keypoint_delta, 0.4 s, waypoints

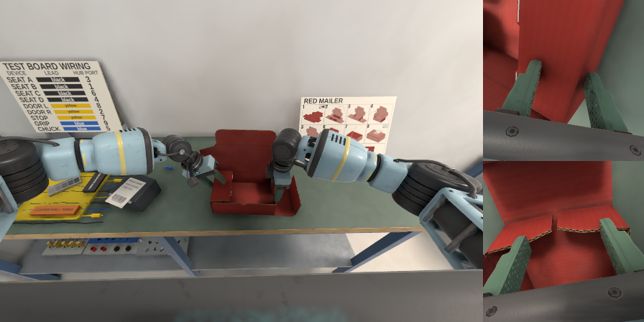R 125 511 371, -1 100 -1, -1 -1 -100, 72. L -93 508 397, 48 88 7, -88 47 5, 45. Base. Head -1 45. Camera 589, 0 70 71, 100 0 0

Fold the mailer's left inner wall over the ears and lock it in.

R501516499501499507499501498 L530510473446497551449528551 B500500500 E499500
